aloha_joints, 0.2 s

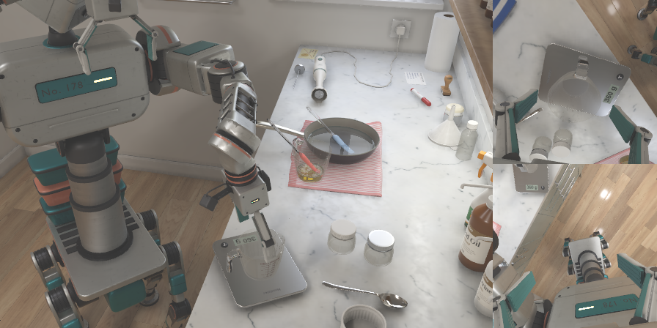R joints 142 -1 -83 75 -91 133 -143, 337 63 416, 0 0 -100, 0 -100 0, 144. L joints 102 7 -95 41 -133 123 72, 720 191 120, 2 18 -98, -99 13 0, 130. Torso joints 275. Camera 1398 -251 859, -71 43 -56, 53 85 0
[1.775, 0.122, -1.663, 0.708, -2.322, 2.150, 1.257, 0.90, 2.474, -0.013, -1.457, 1.310, -1.582, 2.315, -2.500, 1.00, 0.275]

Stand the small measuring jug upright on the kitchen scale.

[1.873, 0.047, -1.717, 0.570, -2.298, 2.250, 1.120, 0.90, 2.474, -0.013, -1.457, 1.310, -1.582, 2.315, -2.500, 1.00, 0.275]
